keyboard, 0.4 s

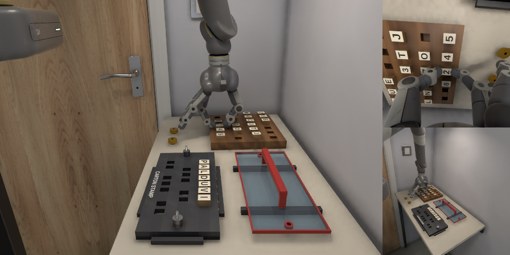R 76 306 829, 1 100 0, -100 1 3, 18, tips 0 -22 175, 30 115 164, 0 20 177, -30 115 165. Camera 354, -1 36 93, 100 4 0

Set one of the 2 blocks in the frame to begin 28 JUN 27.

> a1 r12 x14 index 0 -9 6 ring 0 -9 6
